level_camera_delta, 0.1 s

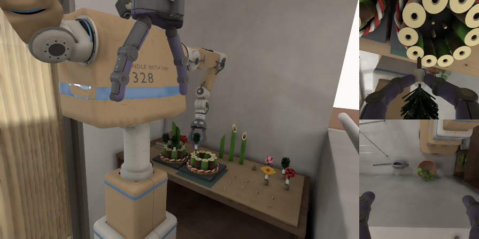R -34 25 310, 0 100 0, 59 0 81, 126, tips 0 -74 146, 0 74 147. L 114 386 1036, -10 91 -39, 97 0 -25, 10, tips 0 14 146, 0 -13 147. Base. Camera 560, 1 23 97, 100 -5 0

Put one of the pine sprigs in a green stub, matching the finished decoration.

R500500500 L494502500500504500490t500491497i500514494 B500500500
